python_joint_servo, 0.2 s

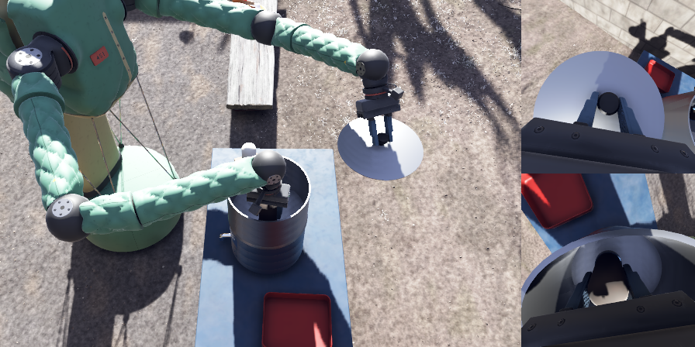R joints 86 47 -80 89 -94 96 119, 877 -322 943, 0 0 -100, -98 -20 0, 52. L joints 83 9 -54 52 -110 74 -13, 1111 -47 1074, 41 -47 -78, -75 -66 0, 33. Torso joints 579. Base. Camera 1163 -1043 2144, -24 56 -80, 92 39 0
right.servo_j([1.494, 0.826, -1.395, 1.546, -1.638, 1.679, 2.079])
right.gripper.move(0.052)
left.servo_j([1.444, 0.156, -0.945, 0.906, -1.922, 1.285, -0.229])
left.gripper.move(0.033)
torso.move(0.579)
base.move(0.000, 0.000, 0.000)

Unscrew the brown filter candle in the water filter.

right.servo_j([1.494, 0.825, -1.395, 1.545, -1.638, 1.678, 2.077])
right.gripper.move(0.039)
left.gripper.move(0.021)
